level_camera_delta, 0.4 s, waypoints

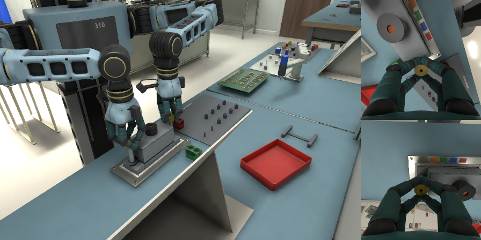R -145 401 525, 1 100 0, 59 0 81, 0, tips 19 -5 131, 19 6 131, -19 5 130, -19 -2 130. L -42 401 655, 0 100 0, -36 0 93, 0, tips 19 6 130, 19 -6 131, -19 -5 131, -19 7 131. Base. Camera 508, -1 53 85, 100 2 0

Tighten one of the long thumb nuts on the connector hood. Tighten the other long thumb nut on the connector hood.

R500500501501547501510t500489500i500509500m500511501r500486501 L500500500500547500511t499510501i500490500m500489500r500509500 B500500500
